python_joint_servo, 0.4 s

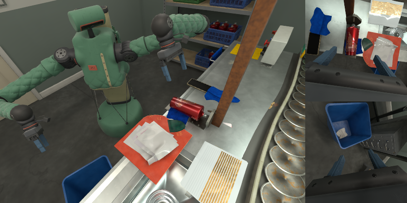R joints 61 58 -55 124 -114 77 -59, 729 -235 740, 48 26 -84, 74 39 54, 70. L joints -21 109 50 118 -86 101 79, 607 498 1043, 32 28 -91, 66 -76 0, 110. Torso joints 366. Camera 1176 352 1441, -71 3 -71, 10 99 -6
right.servo_j([1.068, 1.020, -0.962, 2.164, -1.995, 1.351, -1.025])
right.gripper.move(0.070)
left.servo_j([-0.362, 1.898, 0.867, 2.068, -1.501, 1.755, 1.378])
left.gripper.move(0.110)
torso.move(0.366)

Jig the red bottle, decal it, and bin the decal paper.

left.servo_j([-0.345, 1.923, 0.876, 2.054, -1.469, 1.764, 1.372])
